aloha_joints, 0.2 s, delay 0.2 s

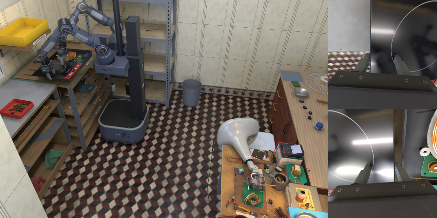R joints -30 65 11 80 -23 43 53, 452 163 94, 0 22 -97, 1 -97 -22, 61. L joints 30 35 0 92 -9 50 -24, 449 391 96, 0 -22 -97, 1 -97 22, 62. Torso joints 558. Base. Camera -831 2178 1316, 14 -77 -62, -98 -19 1
[0.520, 0.619, 0.004, 1.600, -0.149, 0.864, -0.415, 0.56, -0.528, 1.128, 0.188, 1.391, -0.406, 0.744, 0.925, 0.55, 0.558, 0.000, 0.000, 0.000]

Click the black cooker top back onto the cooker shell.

[0.338, 0.637, 0.042, 1.669, -0.174, 0.811, -0.184, 0.55, -0.349, 1.002, 0.202, 1.517, -0.406, 0.718, 0.774, 0.54, 0.558, 0.000, 0.000, 0.000]
